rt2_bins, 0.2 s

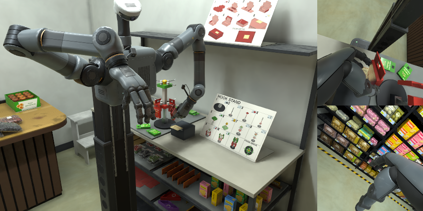R 524 -303 521, 0 0 -100, 100 0 0, 96, tips 17 -13 122, 29 106 123, 6 107 125, -18 107 121. L 14 385 163, -79 10 -61, -33 76 56, 33, tips 16 -12 124, 26 -78 125, 6 -45 63, -14 -43 57. Base. Camera 1100 -736 806, -70 63 -35, 67 74 -1

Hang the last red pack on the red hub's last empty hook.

0 128 128 128 128 128 128 0 128 128 128 128 128 128 128 128 128 128 128 128 139 147 133 82 129 104 208 128 128 128 128 128 128 128 128 128 128 128 128 128 128 128
